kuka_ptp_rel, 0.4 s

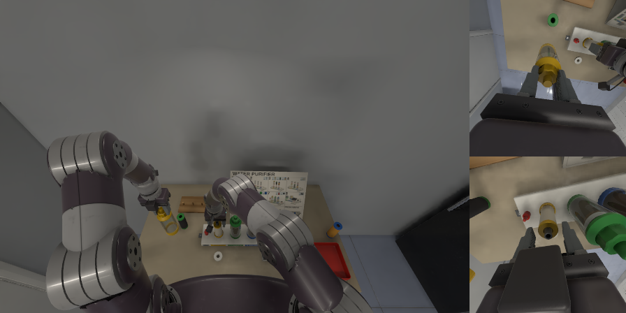R joints -37 67 20 65 0 28 37, 433 92 152, 0 0 -100, 1 -100 0, 56. L joints 18 17 30 104 1 29 162, 391 295 350, -1 -1 -100, 1 -100 1, 37. Torso joints 989. Base. Camera 26 3 1019, 71 0 -70, 1 -100 0

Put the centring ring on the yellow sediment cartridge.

R: PTP_REL {A1 -1.11, A2 -7.04, A3 2.08, A4 6.23, A5 -0.02, A6 -1.53, A7 1.37}
R: GRIP(64.0)
L: PTP_REL {A1 0.02, A2 0.09, A3 -0.04, A4 -0.11, A5 0.00, A6 0.09, A7 -0.02}
L: GRIP(26.8)
